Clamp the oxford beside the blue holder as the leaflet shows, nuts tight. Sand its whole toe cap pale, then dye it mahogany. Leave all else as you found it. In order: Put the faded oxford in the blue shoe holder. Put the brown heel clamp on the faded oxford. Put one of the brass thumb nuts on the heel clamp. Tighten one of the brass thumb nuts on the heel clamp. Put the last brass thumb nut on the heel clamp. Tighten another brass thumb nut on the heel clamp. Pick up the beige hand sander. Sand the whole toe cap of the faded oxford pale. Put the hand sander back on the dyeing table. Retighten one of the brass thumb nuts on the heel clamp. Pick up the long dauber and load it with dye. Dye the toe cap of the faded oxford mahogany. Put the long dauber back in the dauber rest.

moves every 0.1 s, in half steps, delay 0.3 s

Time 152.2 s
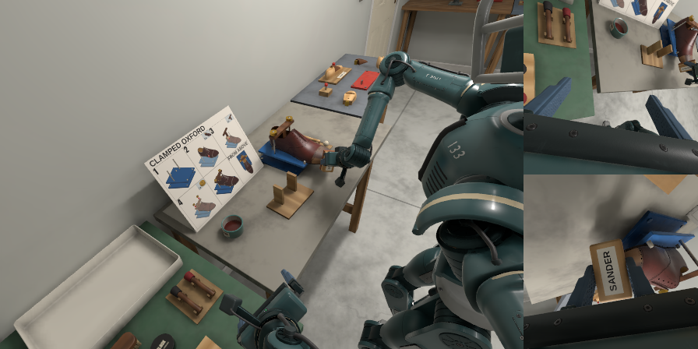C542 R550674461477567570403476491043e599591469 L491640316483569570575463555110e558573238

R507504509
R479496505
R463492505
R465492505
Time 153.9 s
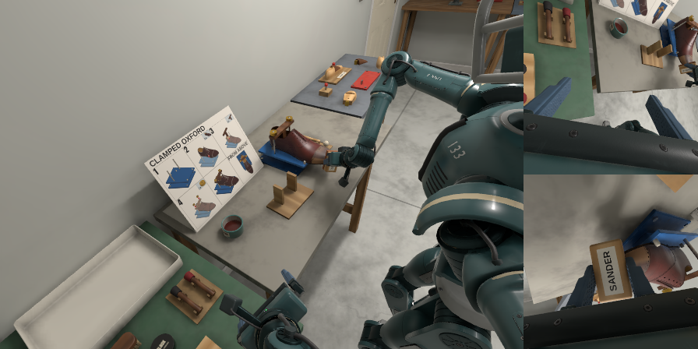C542 R554674461477567570403476491043e601591470 L491640316483569570575463555110e558573238

R501488494480502513500
R502488502473502518500
R501490504473502518500
R501490504473502516500
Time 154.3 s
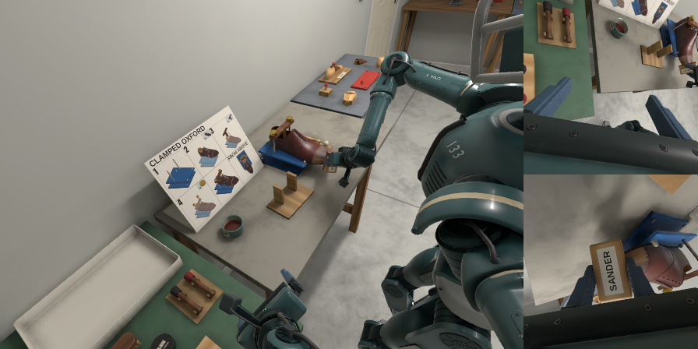C542 R553673459475570567404472493043e605590472 L491640317483569570575463555110e558573238

R501490504473502516500e562488521
R503490505473502516500
R503492505473504516500
R503492505473504516500e574512517
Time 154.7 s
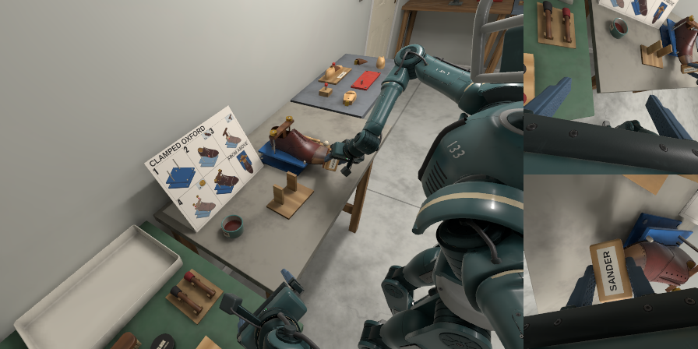C542 R554671460467577554408461501043e615589477 L491640317483569570575463555110e558573238

R503492506471504516500e579520513
R503496510472502514500e574518508
R500500512474502512500
R498502512484502510500
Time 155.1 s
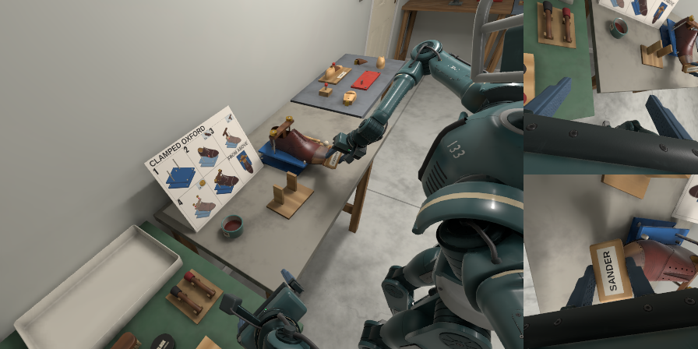C542 R555669461457583537415450514043e634590481 L491640317483569570575463555110e558573238

R497504508
R485494508
R477488509
R493498505
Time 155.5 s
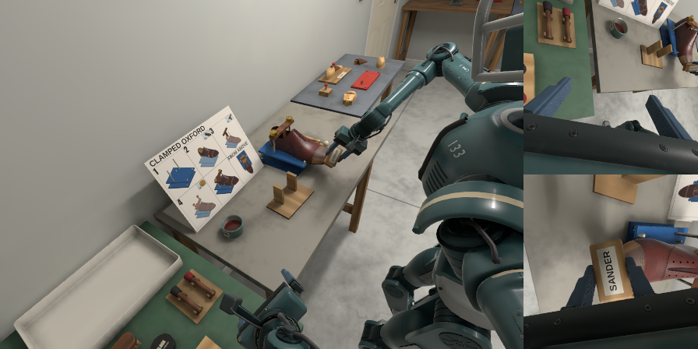C542 R555669464451584525419446523043e642592482 L491640317483569570575463555110e557573238

R516514498
R531524494
R529522494
R506508501
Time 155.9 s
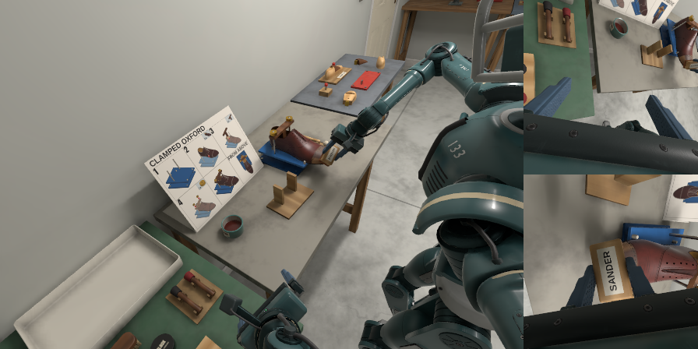C542 R552668464451584524419446523043e641591482 L491640316483569570575463555110e557573238

R483492508
R468480512
R470482512
R493498505
